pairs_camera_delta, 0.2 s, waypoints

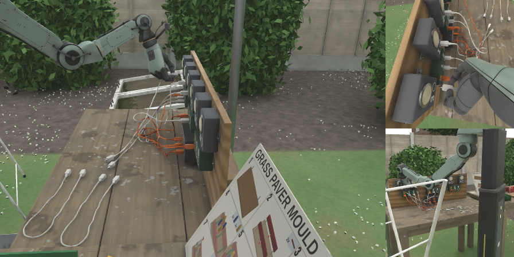R -87 -234 1603, 55 48 69, -10 85 -52, 2, tips 21 40 129, 24 69 133, 8 55 75, -14 52 67. Base. Camera 613, 3 -92 -38

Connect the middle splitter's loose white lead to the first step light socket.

position x=+8 y=-3 z=-1 rotation rx=-0.2 ry=-3.9 rz=+1.4 grip=-2 thumb thumb_x=+3 thumb_y=+16 thumb_z=-7 index index_x=+3 index_y=-16 index_z=-9 middle middle_x=+0 middle_y=+0 middle_z=+0 ring ring_x=+0 ring_y=+0 ring_z=+0 | base forward=+0 left=+0 turn_left=+0.0
